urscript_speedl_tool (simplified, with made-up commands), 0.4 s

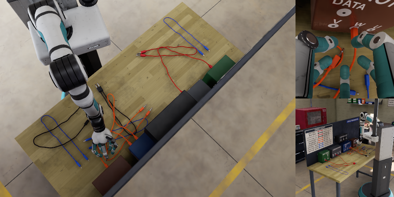R -170 1265 108, 17 70 -69, -97 22 -1, 46, tips 0 -31 147, 29 -10 147, 18 25 146, -18 25 146, -30 -9 146. Base. Camera 1351, 4 95 31, 100 -4 0

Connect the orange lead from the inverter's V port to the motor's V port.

speedl(in_tool([-0.022, 0.004, 0.029, -0.35, 0.09, 0.37]), a=5)
rq_move(181)
set_thumb([0.000, 0.000, 0.000])
set_index([0.000, 0.000, 0.000])
set_middle([0.000, 0.000, 0.000])
set_ring([0.000, 0.000, 0.000])
set_little([0.000, 0.000, 0.000])
set_base([0.000, 0.000, 0.000])
